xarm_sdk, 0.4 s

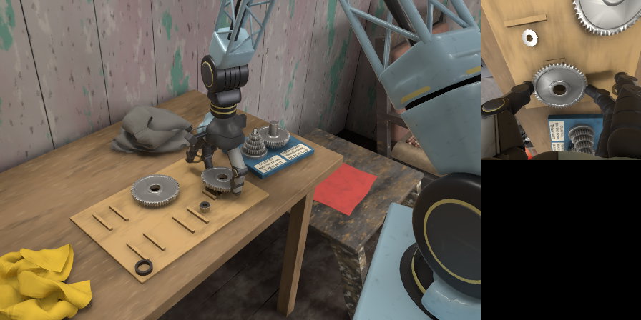R 581 -353 809, 0 0 -100, 88 -47 0, 95, tips 0 -62 176, 30 104 172, 0 56 178, -30 102 174. Camera 170 457 1483, 33 -75 -57, -90 -44 5
arm.set_servo_cartesian([580.9, -353.3, 808.6, 180.0, -0.1, 62.1])
arm.set_gripper_position(533)
arm.move_thumb(0.0, -62.5, 175.8)
arm.move_index(30.3, 104.3, 172.0)
arm.move_middle(0.0, 56.3, 178.0)
arm.move_ring(-30.3, 101.8, 173.5)

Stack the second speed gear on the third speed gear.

arm.set_servo_cartesian([572.8, -399.3, 868.9, 180.1, 1.0, 63.0])
arm.set_gripper_position(451)
arm.move_thumb(0.0, -19.6, 169.1)
arm.move_index(30.3, 98.4, 174.5)
arm.move_middle(0.0, -4.1, 160.1)
arm.move_ring(-30.3, 99.4, 174.9)
